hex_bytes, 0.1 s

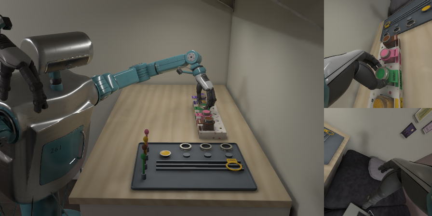R -292 206 591, 0 100 0, 88 0 -48, 96, tips 15 -12 123, 21 106 124, 4 106 125. L 198 482 1321, 0 100 0, -59 0 81, 39, tips 15 -20 124, 24 -75 125, 6 -74 125. Base. Camera 566, 0 36 93, 100 0 0

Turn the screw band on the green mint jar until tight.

8008008008008008000008008008008008008008008008008008008007FD802A70BF3800800800800800800800800800800800800
